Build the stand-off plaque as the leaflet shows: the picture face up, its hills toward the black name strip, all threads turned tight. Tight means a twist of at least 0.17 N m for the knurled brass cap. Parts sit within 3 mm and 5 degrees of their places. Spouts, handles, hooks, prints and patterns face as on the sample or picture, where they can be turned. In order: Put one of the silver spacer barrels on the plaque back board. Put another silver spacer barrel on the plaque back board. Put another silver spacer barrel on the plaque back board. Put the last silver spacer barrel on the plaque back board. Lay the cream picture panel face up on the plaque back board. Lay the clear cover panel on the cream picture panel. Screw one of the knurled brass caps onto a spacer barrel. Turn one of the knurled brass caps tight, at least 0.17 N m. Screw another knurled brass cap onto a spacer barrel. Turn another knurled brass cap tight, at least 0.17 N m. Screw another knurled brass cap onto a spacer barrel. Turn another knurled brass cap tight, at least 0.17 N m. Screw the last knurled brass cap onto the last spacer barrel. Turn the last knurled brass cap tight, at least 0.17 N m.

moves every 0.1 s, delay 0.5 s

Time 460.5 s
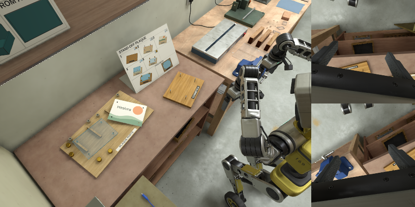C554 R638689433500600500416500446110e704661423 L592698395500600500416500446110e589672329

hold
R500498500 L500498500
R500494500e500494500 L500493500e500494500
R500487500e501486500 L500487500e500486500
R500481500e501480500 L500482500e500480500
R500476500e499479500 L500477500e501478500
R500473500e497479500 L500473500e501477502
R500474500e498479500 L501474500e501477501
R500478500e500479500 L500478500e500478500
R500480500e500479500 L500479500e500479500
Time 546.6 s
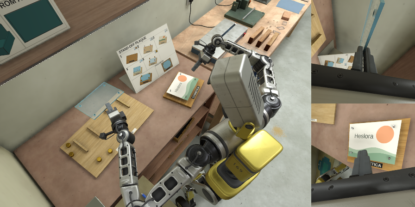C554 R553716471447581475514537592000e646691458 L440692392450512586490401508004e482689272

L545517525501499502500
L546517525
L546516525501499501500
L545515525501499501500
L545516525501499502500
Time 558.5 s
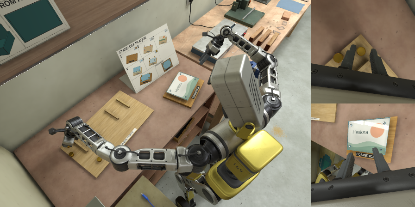C554 R564705478447581475513537592043e650687457 L377743362450586498496500600033e463691322

L500499500500500500489
hold
L500500500500500500497
hold
hold
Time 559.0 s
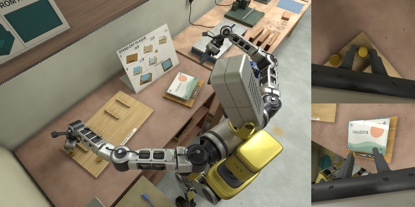C554 R564705478447581475513537592043e650687457 L376750362450586498496500600033e463694323

L500483500
L501467501
L509456506
L518457512
L531469519500501500500e501486484
L541485526e501491486
L546496529500501500500e501496490
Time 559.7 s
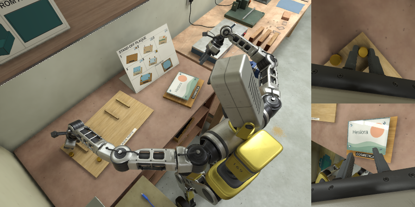C554 R563706478447581475513537592043e650687457 L376748362450587498496500600024e463693323

L547500530500502499500e500496498
L548501531
L548501531500501499500
L548501531500501500500
L547501530500502500500
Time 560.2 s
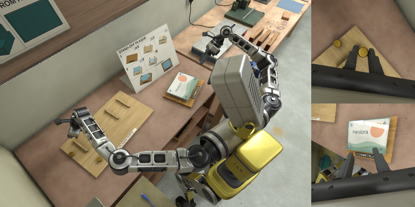C554 R564705478447581475513537592043e650687457 L389730370449586499497500600023e464685316

L547500531
L547500531500501499500
L547501530500502499500e501496525
L547501530e503494529
L548500530500501500500
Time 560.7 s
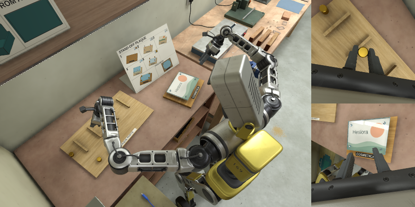C554 R564705478447581475513537592043e650688457 L414730386450586500499500600023e464684317

L547500530500501500500
L547499530500502500500
L547500530
L547500530500502499500
L547500530
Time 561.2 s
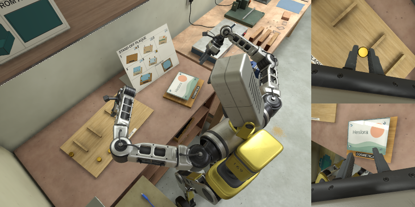C554 R563705478447581475513537592043e650687457 L439730403450587502502499600023e464683330

L547500530500501500500e520497540
L547500530500502500500e523497540
L547500531e527498540
L547500530500501500500
L547500530500502500500
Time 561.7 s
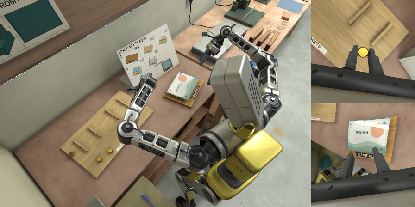C554 R563705478447581475513537592043e650688457 L462730417450586502505500600023e469683349

L547500530
L547500530
L547499529500502500500
L543499527
L535500523
